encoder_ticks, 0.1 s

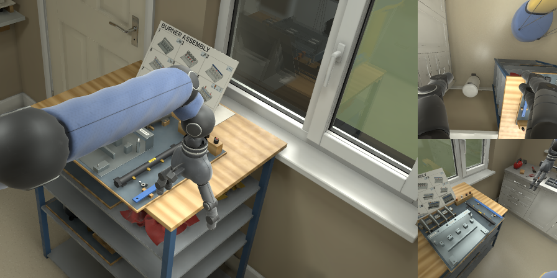R joints 10 130 -11 119 -70 35 28, 475 -635 1190, 0 0 -100, 0 100 0, 145, tips 0 -85 177, 15 83 179, -15 83 179. Torso joints 670. Base. Camera -234 -1211 2131, 62 47 -62, 67 -73 12
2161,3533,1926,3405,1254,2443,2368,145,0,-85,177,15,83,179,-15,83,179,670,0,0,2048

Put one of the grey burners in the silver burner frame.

2089,3530,2005,3426,1270,2443,2438,129,0,-76,176,15,73,178,-15,73,178,670,0,0,2048
